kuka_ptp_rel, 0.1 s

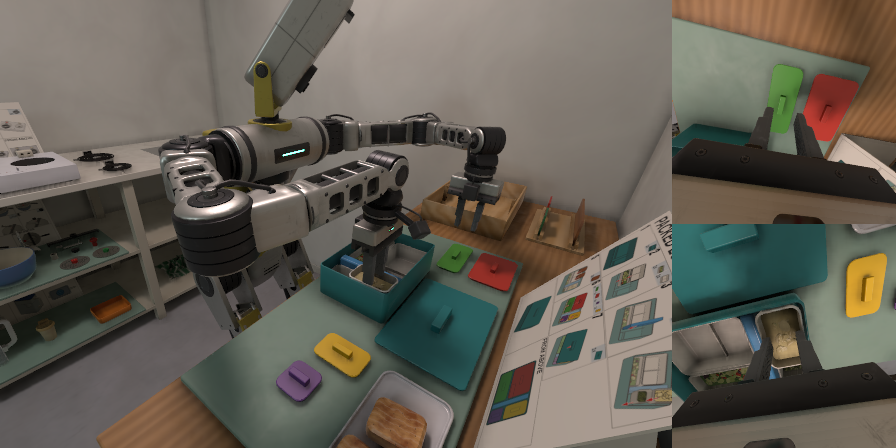R joints 90 29 -85 110 -88 95 -98, 385 -70 95, 0 0 -100, -2 -100 0, 33. L joints 95 49 -88 94 -87 96 -47, 475 249 114, 0 1 -100, 100 -3 0, 30. Torso joints 383. Base. Camera 607 -533 449, -51 74 -44, 81 58 4

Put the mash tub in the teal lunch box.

R: PTP_REL {A1 -0.57, A2 0.10, A3 -0.43, A4 0.02, A5 -0.70, A6 -0.51, A7 -0.11}
R: GRIP(41.9)
